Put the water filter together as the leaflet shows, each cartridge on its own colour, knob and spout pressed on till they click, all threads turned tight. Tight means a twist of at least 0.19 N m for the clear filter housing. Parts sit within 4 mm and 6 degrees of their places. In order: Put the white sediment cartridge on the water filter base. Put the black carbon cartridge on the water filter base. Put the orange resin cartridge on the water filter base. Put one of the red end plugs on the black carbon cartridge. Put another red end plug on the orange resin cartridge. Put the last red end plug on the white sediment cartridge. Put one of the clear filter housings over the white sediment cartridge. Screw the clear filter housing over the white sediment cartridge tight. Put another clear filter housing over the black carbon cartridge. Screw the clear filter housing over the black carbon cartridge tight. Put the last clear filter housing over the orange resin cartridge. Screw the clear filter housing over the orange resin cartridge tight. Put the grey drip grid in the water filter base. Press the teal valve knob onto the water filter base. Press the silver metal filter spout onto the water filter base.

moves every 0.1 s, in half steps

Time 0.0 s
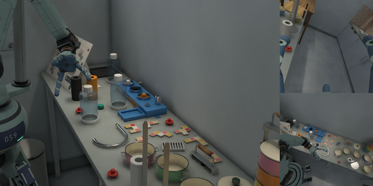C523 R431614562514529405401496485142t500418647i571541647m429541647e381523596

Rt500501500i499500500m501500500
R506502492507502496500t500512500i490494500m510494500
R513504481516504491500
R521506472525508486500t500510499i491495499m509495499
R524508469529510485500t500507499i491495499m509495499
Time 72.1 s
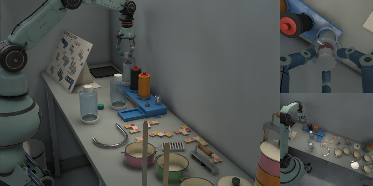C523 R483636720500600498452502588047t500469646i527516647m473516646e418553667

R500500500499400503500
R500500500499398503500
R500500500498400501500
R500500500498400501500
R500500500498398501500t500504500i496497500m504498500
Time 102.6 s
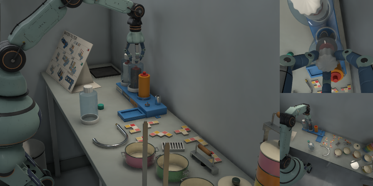C523 R494636697500600499594500465033t500476646i521513646m479513646e422549656

R503502501501604497500
R502502499502578499500
R502502499500538500500
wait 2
R502504499t500514494i479491490m520490490
R502504499500498500500t500505498i492497497m507496497
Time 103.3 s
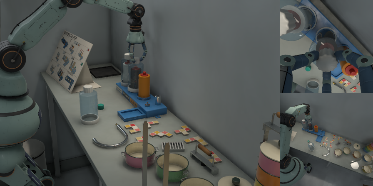C523 R494637697500600499561499421033t500477646i521514646m479513646e422549656

R502504499500492500500t500499500i501500500m499500500
R502504499500480500500t500497500i503501500m498501500
R500502500500446500500t500496500i504502500m497502500
R500502500498412501500
R500500500498398501500m499502500
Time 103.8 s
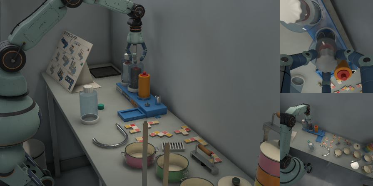C523 R494637697500600499586500449042t500472646i525516646m475515646e422549656

R500500500498394501500t500498500m499501500
R500498500499396503500i501500500
R500498500499396503500t500498501i502500501
R502500499501394502500m499500501
R500500500500394500500m499500500
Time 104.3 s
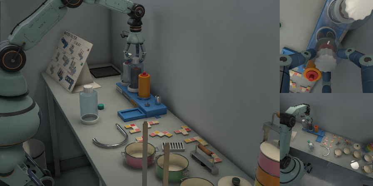C523 R494637697500600499594501535046t500469646i527516646m474516646e422549656

R500500500498398501500
R501500502498396501500
R501500502498396501500
R500500500498396501500
R500500500499396503500
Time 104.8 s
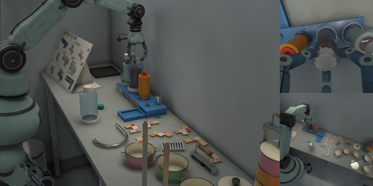C523 R494637697500600499514501599047t500469647i527516647m473516646e422549656

R500500500499394503500
R502498499498396501500
R500498500500396500500
R500500500500396500500
R500500500498394501500
